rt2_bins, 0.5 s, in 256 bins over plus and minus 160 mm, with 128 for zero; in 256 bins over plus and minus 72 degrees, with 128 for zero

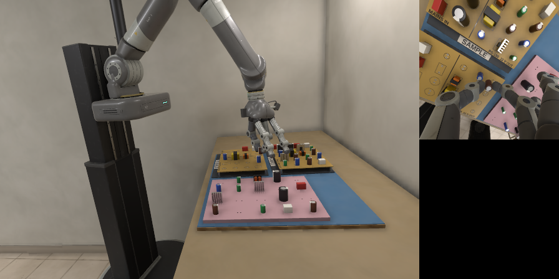R 580 65 103, 6 -5 -100, 73 -67 7, 12, tips 0 -20 176, 30 105 171, 0 16 178, -30 105 171. Base. Camera 780 -785 381, -42 87 -26, 91 40 -10

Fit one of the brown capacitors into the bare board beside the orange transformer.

0 103 173 109 128 129 128 255 128 128 128 128 128 128 128 128 128 128 128 128 128 128 128
